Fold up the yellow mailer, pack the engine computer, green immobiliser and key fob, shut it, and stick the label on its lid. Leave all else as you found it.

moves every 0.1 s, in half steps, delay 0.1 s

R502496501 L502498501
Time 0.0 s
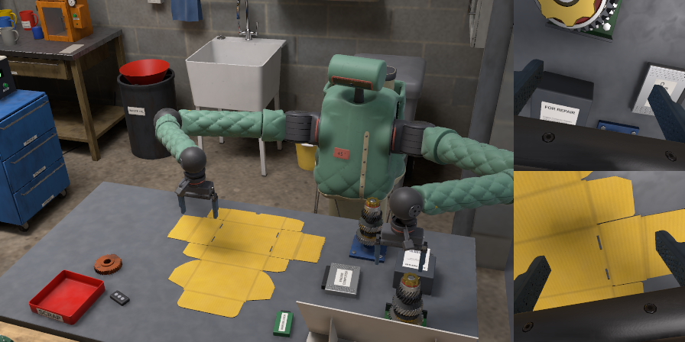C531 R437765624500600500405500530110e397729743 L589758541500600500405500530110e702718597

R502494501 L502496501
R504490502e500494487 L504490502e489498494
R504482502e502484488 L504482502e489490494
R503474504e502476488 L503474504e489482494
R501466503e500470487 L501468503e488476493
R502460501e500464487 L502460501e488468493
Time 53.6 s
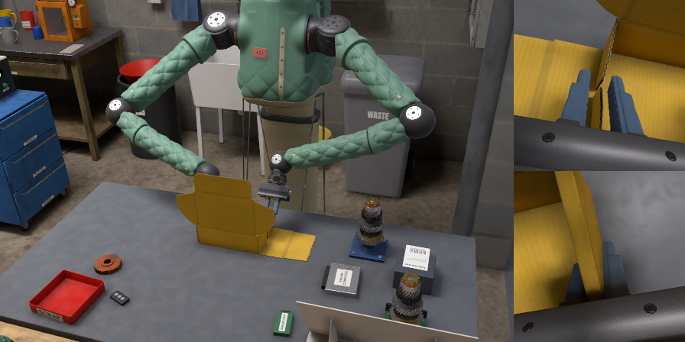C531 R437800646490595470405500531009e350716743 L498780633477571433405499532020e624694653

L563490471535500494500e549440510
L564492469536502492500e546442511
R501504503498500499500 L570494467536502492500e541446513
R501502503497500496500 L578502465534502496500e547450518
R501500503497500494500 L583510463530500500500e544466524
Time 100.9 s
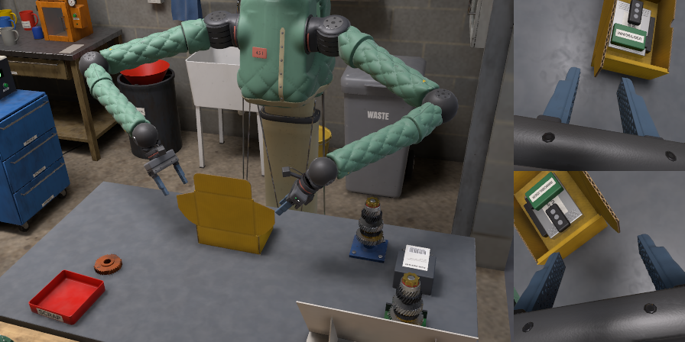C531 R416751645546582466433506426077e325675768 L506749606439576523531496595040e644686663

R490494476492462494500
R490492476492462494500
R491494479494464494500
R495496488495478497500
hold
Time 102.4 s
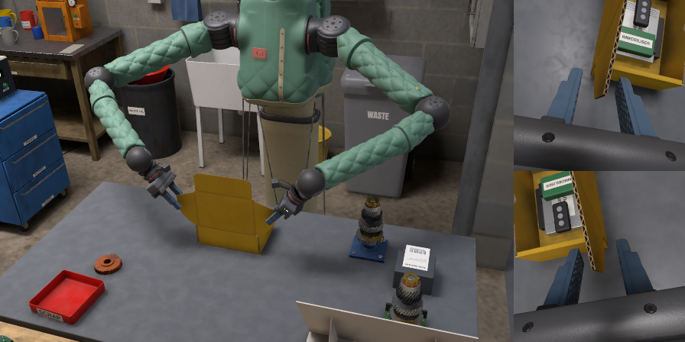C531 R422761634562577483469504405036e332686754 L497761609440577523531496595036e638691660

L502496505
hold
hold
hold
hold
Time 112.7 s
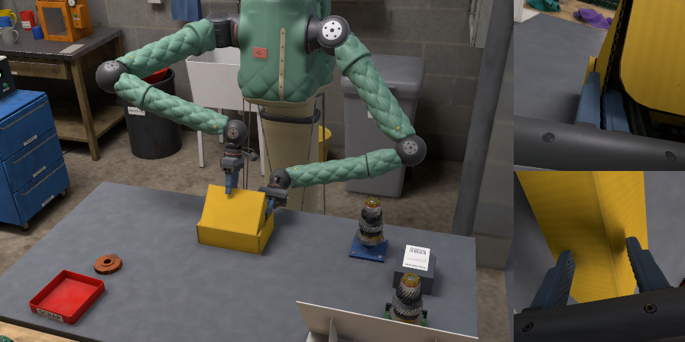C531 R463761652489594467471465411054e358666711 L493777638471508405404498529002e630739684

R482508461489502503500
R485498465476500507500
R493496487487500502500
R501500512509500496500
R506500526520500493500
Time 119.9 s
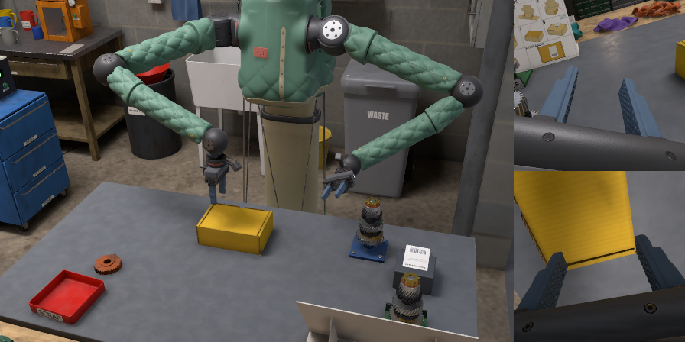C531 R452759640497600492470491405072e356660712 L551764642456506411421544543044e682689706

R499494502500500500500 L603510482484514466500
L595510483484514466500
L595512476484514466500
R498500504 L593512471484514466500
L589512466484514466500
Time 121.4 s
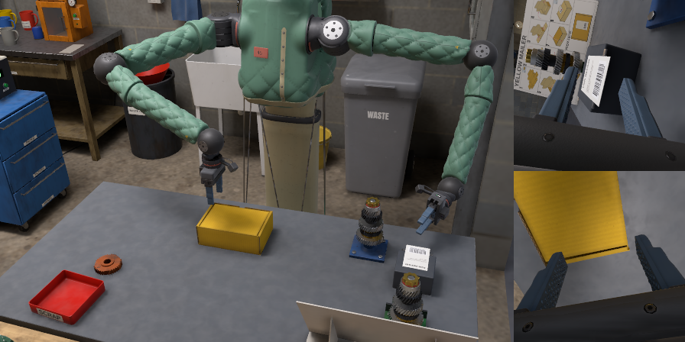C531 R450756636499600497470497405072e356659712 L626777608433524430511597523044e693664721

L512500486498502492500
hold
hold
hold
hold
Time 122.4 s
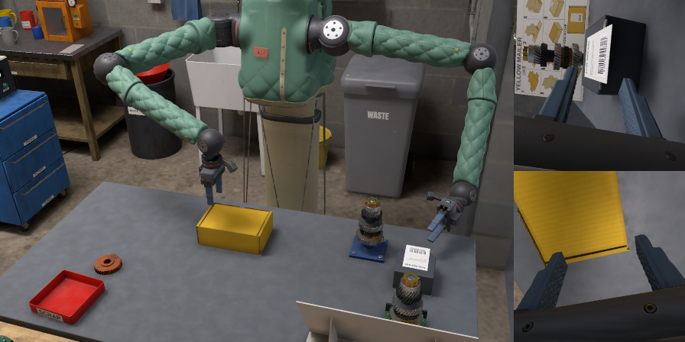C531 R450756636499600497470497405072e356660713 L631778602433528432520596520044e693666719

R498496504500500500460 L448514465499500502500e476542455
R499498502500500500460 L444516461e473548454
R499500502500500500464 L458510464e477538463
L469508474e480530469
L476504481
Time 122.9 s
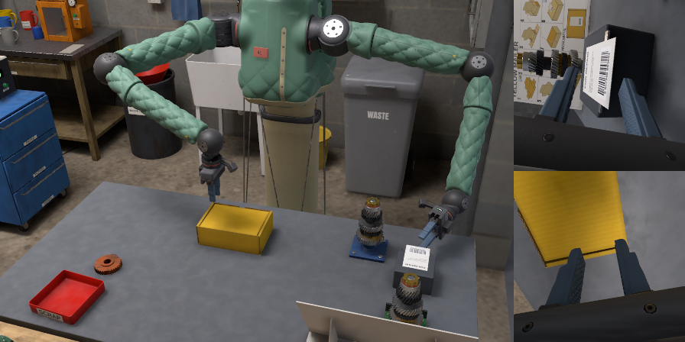C531 R450756636499600498470497405032e356659712 L621781594432527432519596519044e689672713

L485500490
hold
R498496504 L498496504
hold
hold
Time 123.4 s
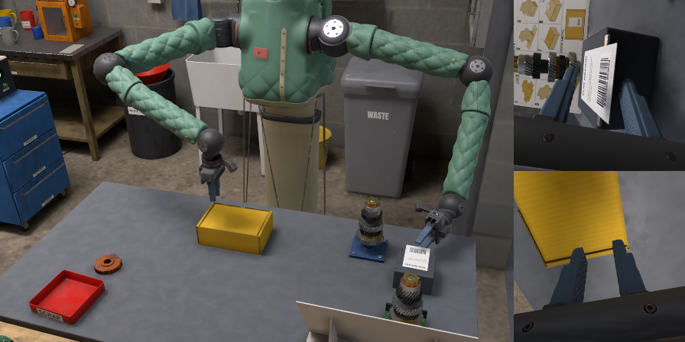C531 R450756636499600498470497405028e356660713 L618783591432527432519596519044e688675710

hold
L501496503500500500460
L501496503500500500460
L498496504500500500460
L498496504500500500464
hold
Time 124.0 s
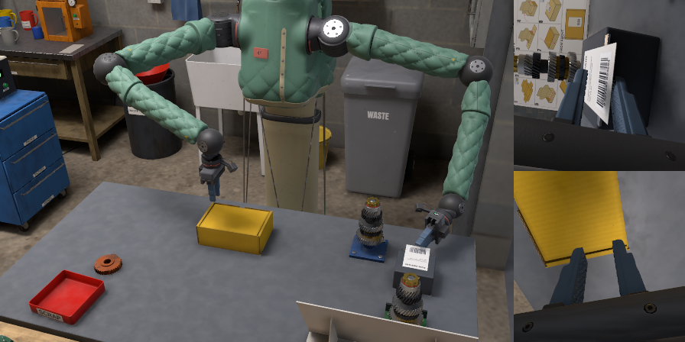C531 R450756636499600498470497405028e356660713 L618783591432527432519596519026e688675710

hold
hold
hold
L499496502497500496500
hold
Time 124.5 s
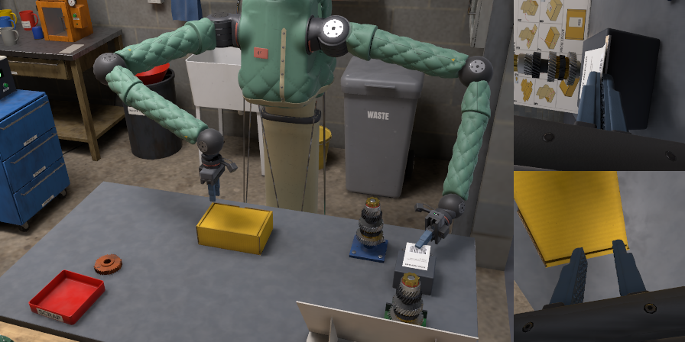C531 R450756636499600498470497405028e356660713 L618783591432527431517596520001e688675710

hold
hold
hold
L501468503
L500440504
L500422504
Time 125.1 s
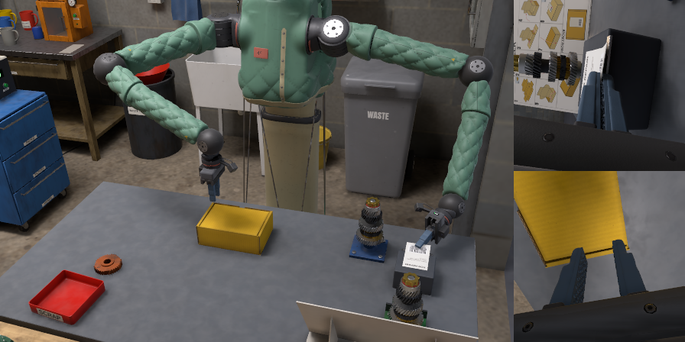C531 R450756636499600498470497405028e356660713 L618782591432526431517596520001e688674711

L495414504
L491402504498500499500
L485398508497498501500
L464400517
L444410529499498502500
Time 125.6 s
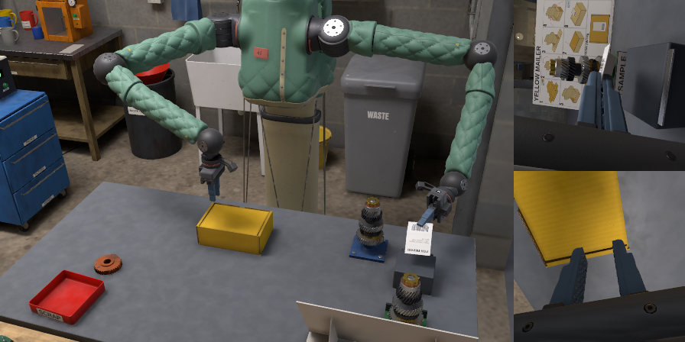C531 R450756636499600498470497405028e356660713 L618761592433527431519596519000e693662720

L426426537
L416440543498498504500
L407452546
L402464547
L399472548501500503500
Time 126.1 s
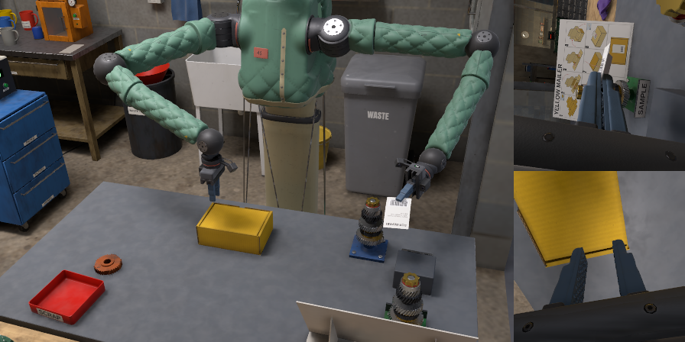C531 R450756636499600498470497405028e356660713 L598740601434525429517597518000e696656726

L397478549
L399484548501500503500
L398488547
L396494546499500502500
L398496545499500502500
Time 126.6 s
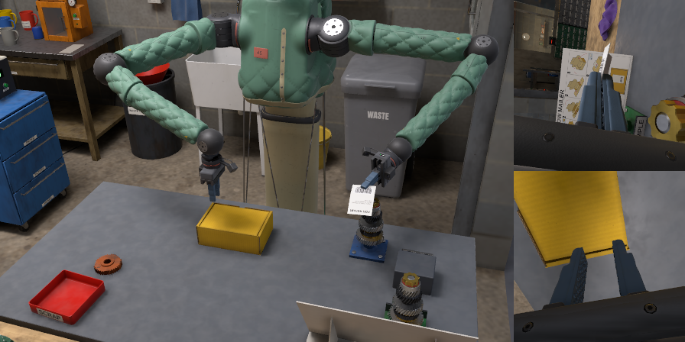C531 R450756636499600498470497405028e356660712 L574736611434524429515597519000e694660721

L394502545501500503500e470546438
L394504545
L398506543499500502500
L397514544
L396514542501500503500
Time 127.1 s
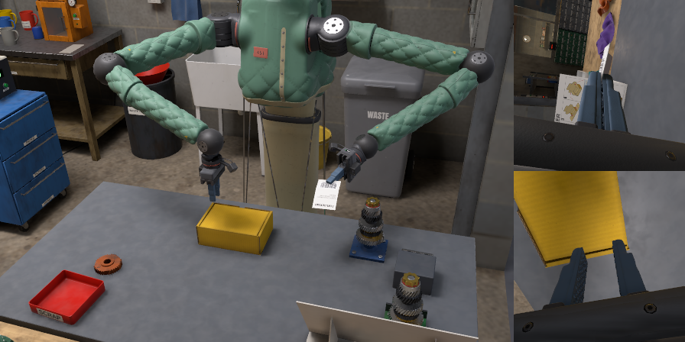C531 R450756636499600498470497405028e357659712 L545737623434523429513597519000e687671707

L400516539e439560424
L397518540501500503500
L395520539
L399528536502498501500
L400530535e415572434
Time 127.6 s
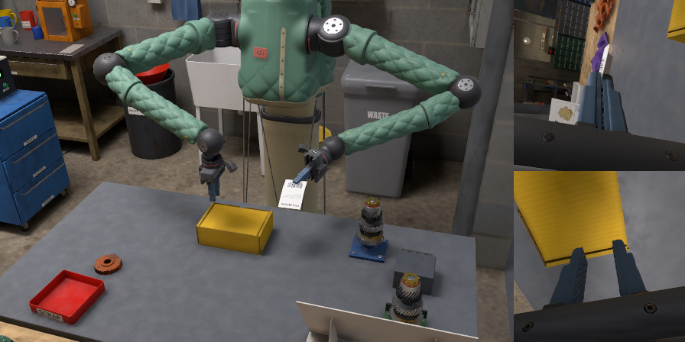C531 R450756636499600498470497405028e357659712 L517742633433522429511597520000e671688689

L400530535501500503500e411570438
L400528535e408568444
L402532534501500503500e406570452
L402536531e400572458
L403540529502500501500e401570465
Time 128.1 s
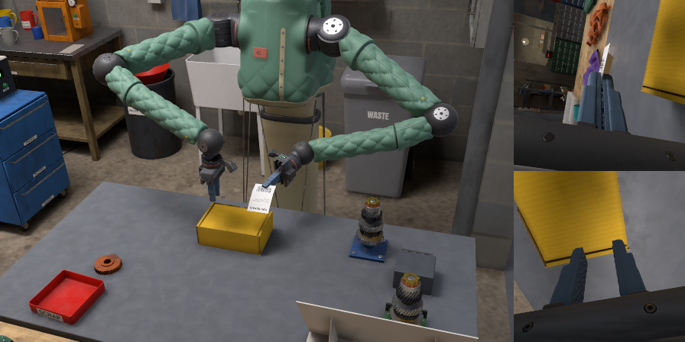C531 R450756636499600498470497405028e357659712 L493750640434522428509597521000e648707674

L401542528502500501500e396568469
L403542529e397564476
L408538528501500503500e403558482
L442522519
L479506509
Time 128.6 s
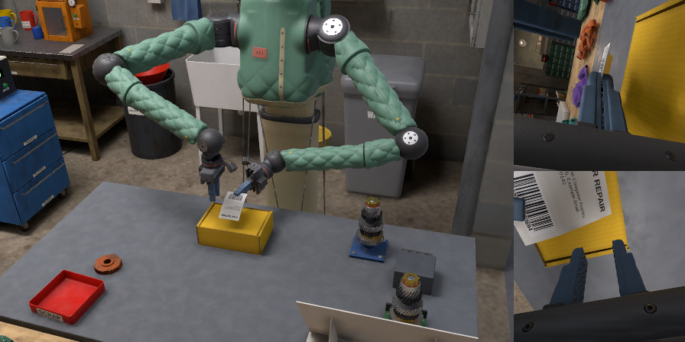C531 R450756636499600498470497405028e357659712 L467762647433522429508597522000e623724668

hold
hold
hold
hold
L500498500
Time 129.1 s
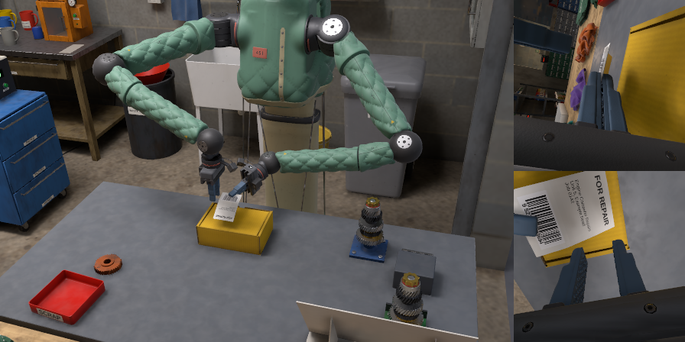C531 R450756636499600497470497405028e357659712 L463763648433521429507597522000e620726667

hold
hold
L501498503
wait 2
L500512504505500498500
L501526507509500496500
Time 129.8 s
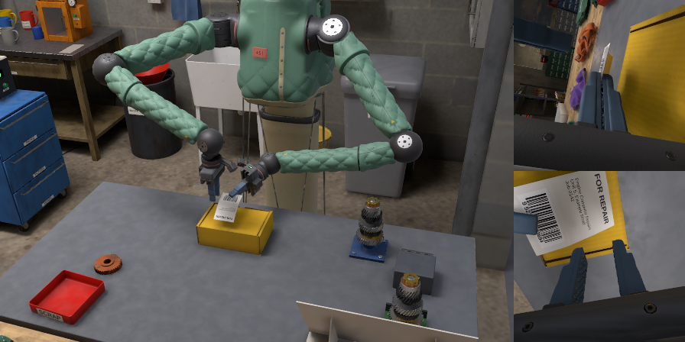C531 R450756636499600498470497405028e357659712 L463764648433522429507597523000e621726667

L502534510511500497500
R504502502 L501534507511500497500
R520528504 L502532508512500495500
R538556505501500498500 L502526510512500495500e492496494
R543572505 L503526511511500497500e492498494
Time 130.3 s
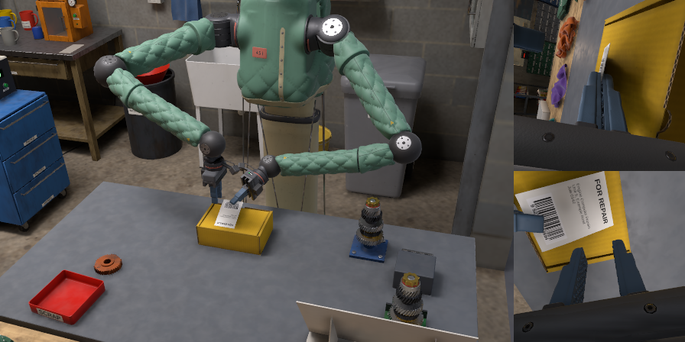C531 R453760636499600498470497405028e358661711 L463773650434531431511594533000e620727668

R538572505503500499500 L502522510508500498500e493500496
R525570509 L502520510506500497500
R511560508503500499500 L502514508505500498500
R502546508 L501510507505500498500
R500528504 L501506507
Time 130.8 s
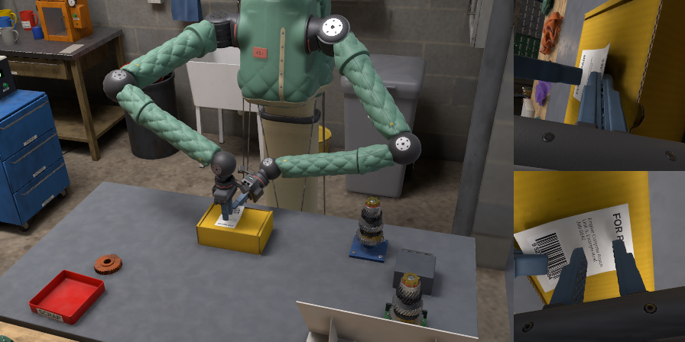C531 R460779637500600501470501405028e365673706 L464779651435537434512591540000e620728668

R499514502
R499510502e511508492
hold
R499506502498500499500
R499504502492500502500
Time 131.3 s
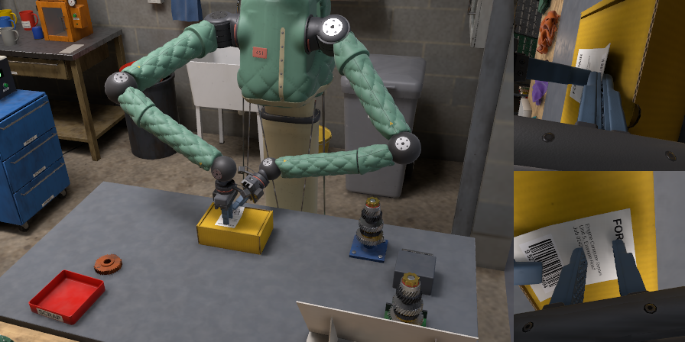C531 R460782637500600500470500405028e366675705 L464780652435538434513591540000e620728669

R499504502486500504500
R499504502489500503500
hold
hold
L501494503499500502513
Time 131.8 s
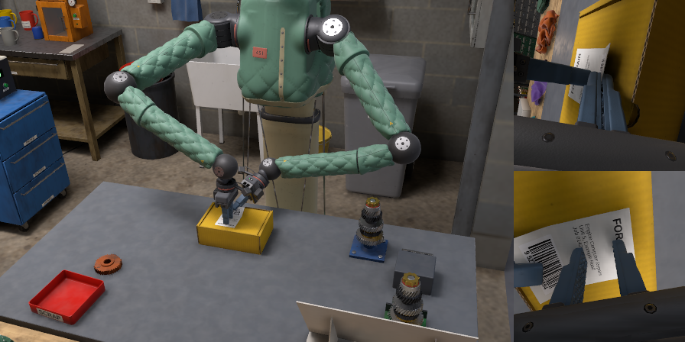C531 R460782637498600494470494405029e366674706 L464780652435539434513590541000e620728668

L501492503
L501490503
L500490504
L504494509500500500500
L515488522
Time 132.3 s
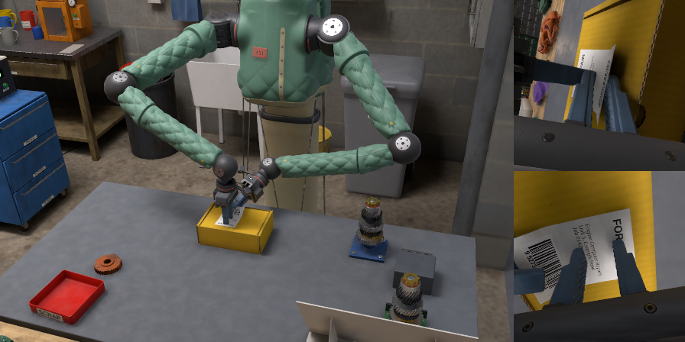C531 R460782637498600494470494405029e366675706 L464779651435538434512591540013e620728668

R499502502 L531480535
R500494504 L546476541495500502500e540490515
R503484511 L561472542486500504500e554488522
R510482537 L578468544481500506500
R518490560 L579468543478500507500
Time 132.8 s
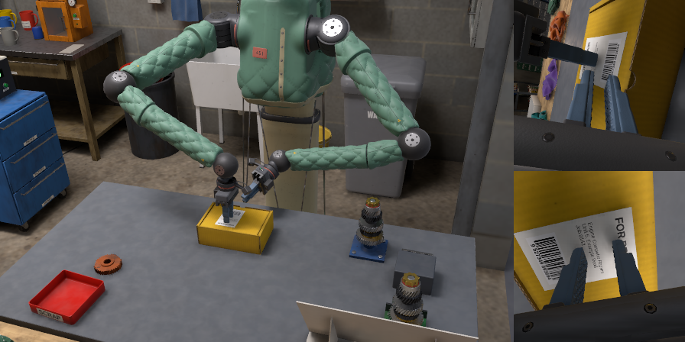C531 R460781639498600494470494405028e365674706 L475773660435533432511593535013e629726672

R514502551 L553478528484500505500
R506512523 L517490511
R497516505 L499498502
R497512501e507508495
R498504499e508502493
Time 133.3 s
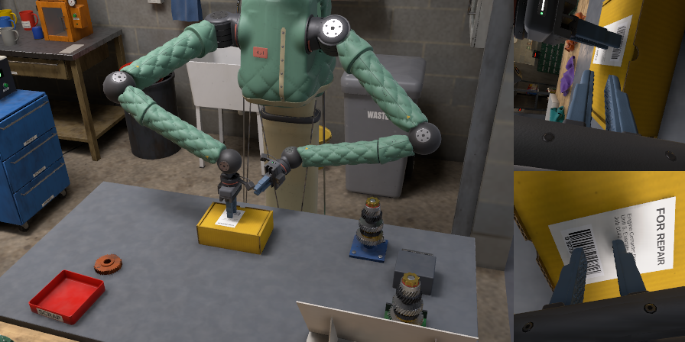C531 R463782647498600494470494405029e364676708 L485770665434525430509596527013e640725679

hold
hold
hold
hold
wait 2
R494460503498500499540 L529484502500500500540
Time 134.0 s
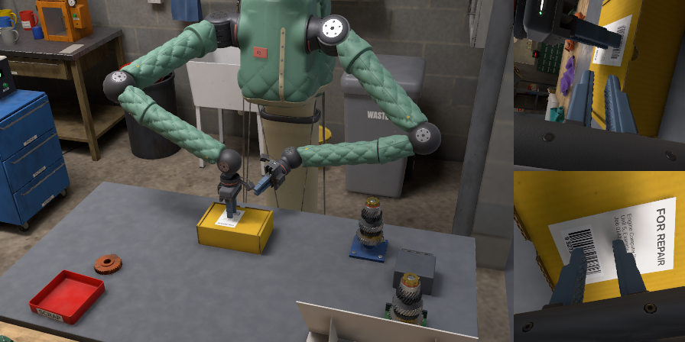C531 R463783647498600495470494405029e364675707 L485770665434525430508596527013e640725679

R487418507498500499540 L560468503500500500540e557454512
R470394518497502501536 L577460505500500500540e571440520
R452400531 L571462507497500501536e566444522
R441406534500500500500 L542476507
R440416531e451448549 L512490504500500500500
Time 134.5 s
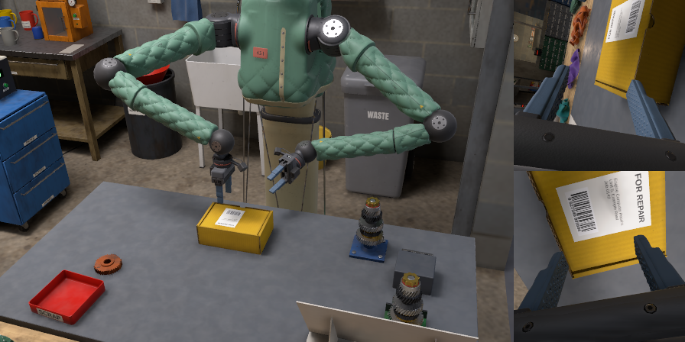C531 R455762650498600493470493405070e356664713 L500763665434525429508596526070e653714684

R463450519e474468527
R486482506
R500496500 L501498498
hold
hold
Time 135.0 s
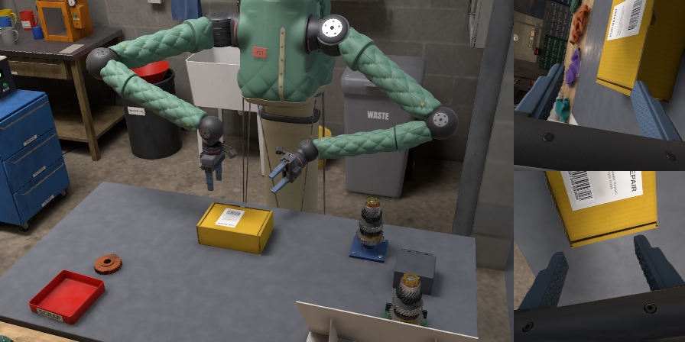C531 R449754653498600494470494405070e349657720 L500763665434525430508596527070e655713684

hold
hold
hold
hold
hold
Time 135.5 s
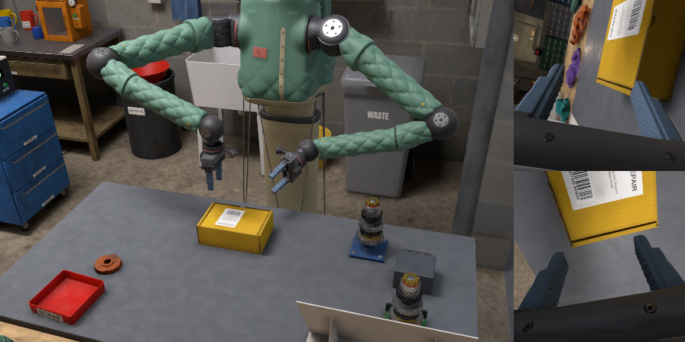C531 R449753653498600494470494405070e349656720 L500762665434525430508596527070e655713684

hold
hold
hold
hold
hold
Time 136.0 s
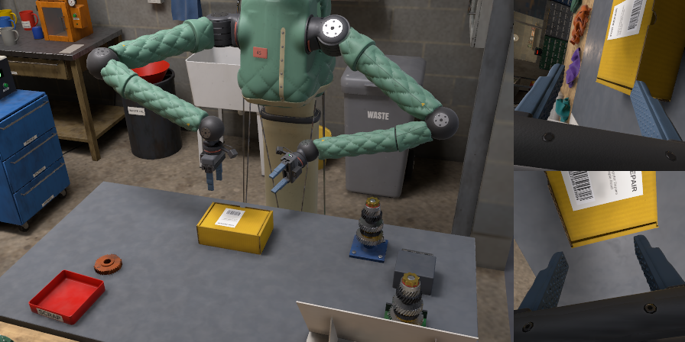C531 R449753653498600494470494405070e349657720 L500763665434525430508596527070e655713684

hold
hold
hold
hold
hold
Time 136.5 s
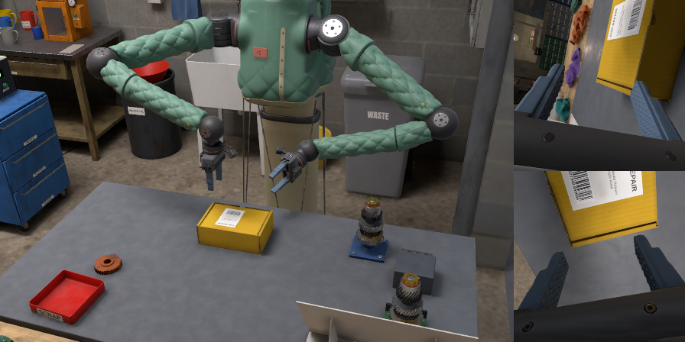C531 R449753653498600494470494405070e349657720 L500763665434525430508596527070e655713684

done
